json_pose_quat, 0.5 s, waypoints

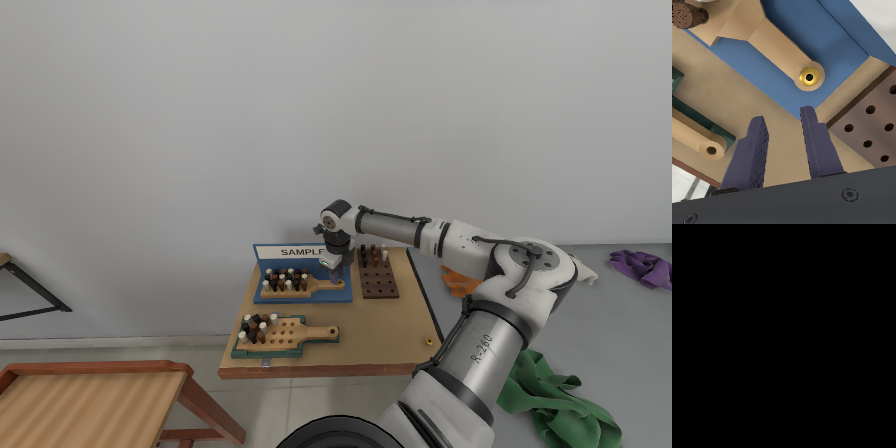R 705 17 111, 0 -1 -100, 84 -54 0, 28. Base. Camera 257 4 647, 80 3 -60, 4 -100 0
{"arm": {"position": [0.705, 0.017, 0.111], "rotation": [0.003, 0.876, 0.482, -0.003], "gripper": 0.028}, "base": [0.000, 0.000, 0.000]}

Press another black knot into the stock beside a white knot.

{"arm": {"position": [0.826, -0.077, 0.098], "rotation": [0.004, 0.852, 0.524, -0.001]}}
